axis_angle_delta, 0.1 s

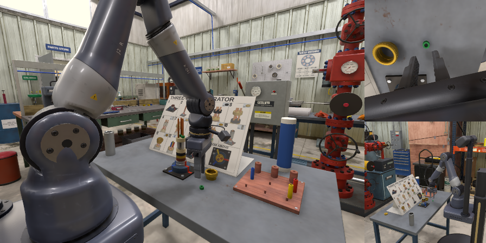R 397 -83 57, 0 0 -100, -97 -25 0, 26. Base. Camera -39 -364 319, 76 62 -18, 63 -78 -1

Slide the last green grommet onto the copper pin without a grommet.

position: -0.2 -0.5 -1.3; rotation: -0.03 -0.03 1.00 1.2
base: 0.0 0.0 0.0
